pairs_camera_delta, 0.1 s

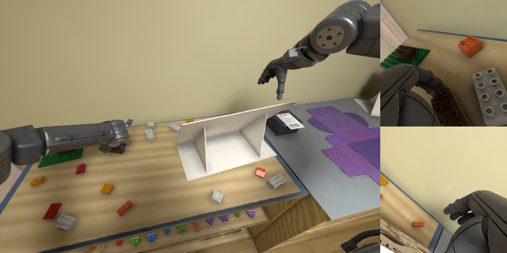R 251 -120 471, 0 73 68, -20 -67 72, 81, tips 13 -10 103, 18 89 104, 3 90 105, -11 90 102, -24 88 86. L -338 98 682, 4 58 81, 98 13 -14, 61, tips 13 -2 104, 20 -76 105, 5 -76 105, -9 -34 55, -18 -33 50. Base. Head -12 43. Camera 566, 0 -73 -68

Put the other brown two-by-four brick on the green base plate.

L: position x=-3 y=-9 z=-10 rotation rx=-0.1 ry=-0.4 rz=-0.3 grip=-17 thumb thumb_x=+1 thumb_y=-20 thumb_z=-1 index index_x=-1 index_y=+7 index_z=+0 middle middle_x=+0 middle_y=+8 middle_z=-1 ring ring_x=+0 ring_y=+0 ring_z=-2 little little_x=+1 little_y=+0 little_z=-1
